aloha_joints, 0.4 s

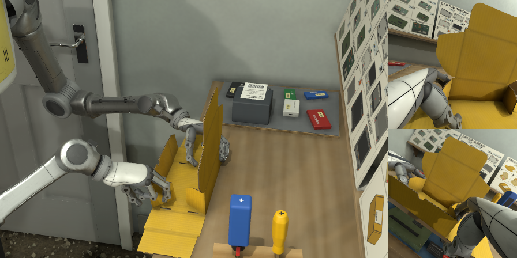R joints 3 15 -48 115 -24 -61 54, 509 -12 36, 31 17 -94, 94 9 32, 55, tips 13 15 134, 26 86 136, 7 86 135, -10 43 71. L joints 3 16 -11 104 44 -37 23, 622 189 27, 28 -74 -61, -95 -13 -28, 63, tips 13 -14 131, 26 -94 136, 7 -93 135, -10 -43 71. Torso joints 823. Base. Camera 809 -995 880, -16 83 -53, 98 18 -1
[0.061, 0.278, -0.195, 1.809, 0.764, -0.639, 0.393, 0.61, 0.013, -0.014, 0.131, 0.026, -0.094, 0.136, 0.007, -0.093, 0.135, -0.010, -0.043, 0.071, 0.047, 0.257, -0.830, 2.011, -0.417, -1.065, 0.940, 0.53, 0.013, 0.015, 0.134, 0.026, 0.086, 0.136, 0.007, 0.086, 0.135, -0.010, 0.043, 0.071, 0.823, 0.000, 0.000, 0.000]

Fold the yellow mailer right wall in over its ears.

[0.055, 0.283, -0.210, 1.784, 0.783, -0.602, 0.349, 0.73, 0.010, 0.003, 0.131, 0.025, -0.086, 0.136, 0.007, -0.094, 0.135, -0.011, -0.043, 0.071, 0.088, 0.286, -0.889, 2.007, -0.414, -1.106, 1.006, 0.53, 0.012, 0.016, 0.134, 0.026, 0.086, 0.136, 0.007, 0.087, 0.135, -0.010, 0.043, 0.071, 0.822, 0.000, 0.000, 0.000]
